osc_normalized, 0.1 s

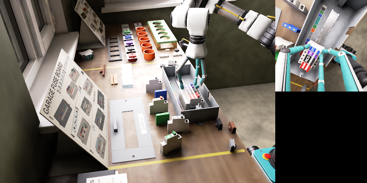R 506 -106 72, 0 1 -100, -100 1 0, 30, tips 0 -50 200, 5 4 200, -6 4 201. Base. Camera 821 768 666, -7 -83 -56, -99 12 -6

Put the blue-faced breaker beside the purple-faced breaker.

[0.000, 0.000, 0.000, 0.000, 0.000, 0.000, 0.50, 0.000, 0.000, 0.000, -0.006, -0.006, -0.006, 0.006, -0.006, -0.006, 0.000, 0.000, 0.000]
